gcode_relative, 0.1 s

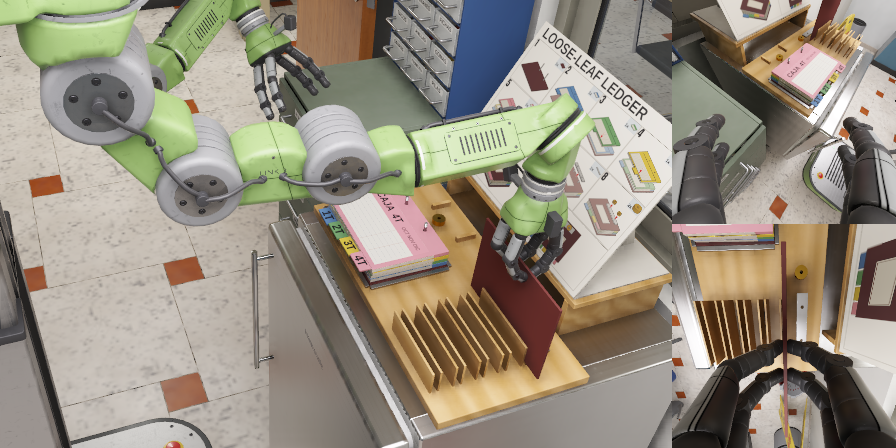R 656 -256 174, 0 0 -100, 100 0 0, 0, tips 19 -5 146, 18 8 146, -18 8 146, -18 -6 145. L 489 300 173, 35 -63 -69, -81 -58 12, 126, tips 18 74 147, 18 -74 147, -18 -74 147, -18 74 147. Base. Camera 27 -980 1015, 31 70 -65, 93 -36 5

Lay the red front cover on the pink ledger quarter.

T1 G91 G1 X0.0 Y3.1 Z17.8
